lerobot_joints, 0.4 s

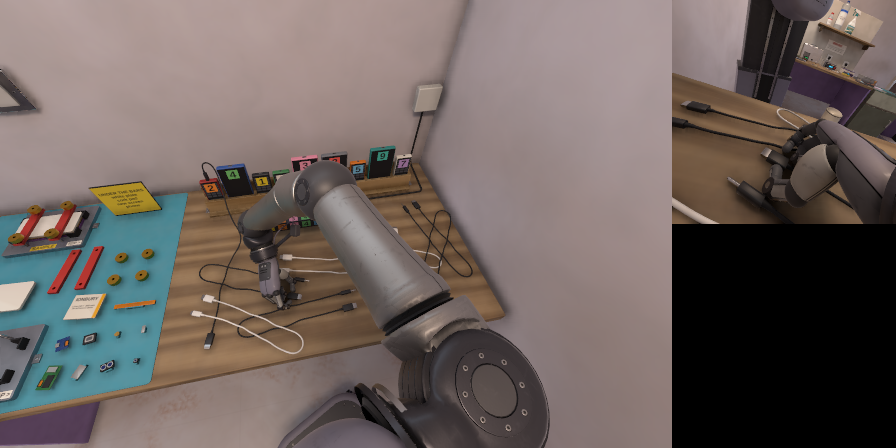R joints 97 10 25 66 -13 -84 -115, 390 -113 850, -40 -32 -86, -73 68 9, 12, tips 15 22 90, 15 57 92, 5 37 62, -8 34 55. Torso joints 818. Base. Head -35 52. Camera 112 -45 1483, 50 -36 -79, -58 -81 0
{"j1.pos": 96.8, "j2.pos": 10.1, "j3.pos": 25.3, "j4.pos": 66.0, "j5.pos": -13.1, "j6.pos": -83.8, "j7.pos": -114.7, "grip.pos": 14, "thumb_x.pos": 14.6, "thumb_y.pos": 22.3, "thumb_z.pos": 90.4, "index_x.pos": 14.5, "index_y.pos": 56.5, "index_z.pos": 91.5, "middle_x.pos": 5.1, "middle_y.pos": 36.6, "middle_z.pos": 62.1, "ring_x.pos": -8.5, "ring_y.pos": 33.7, "ring_z.pos": 55.5, "t1.pos": 817.5, "forward.pos": 0.0, "left.pos": 0.0, "turn_left.pos": 0.0, "pan.pos": -35.5, "tilt.pos": 52.1}

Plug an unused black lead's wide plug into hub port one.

{"j1.pos": 96.8, "j2.pos": 10.1, "j3.pos": 25.3, "j4.pos": 65.9, "j5.pos": -13.1, "j6.pos": -83.9, "j7.pos": -114.7, "grip.pos": 5, "thumb_x.pos": 14.6, "thumb_y.pos": 27.3, "thumb_z.pos": 90.4, "index_x.pos": 15.5, "index_y.pos": 50.7, "index_z.pos": 91.5, "middle_x.pos": 4.7, "middle_y.pos": 36.5, "middle_z.pos": 61.4, "ring_x.pos": -8.5, "ring_y.pos": 33.6, "ring_z.pos": 54.9, "t1.pos": 817.5, "forward.pos": 0.0, "left.pos": 0.1, "turn_left.pos": 0.0, "pan.pos": -35.4, "tilt.pos": 52.0}
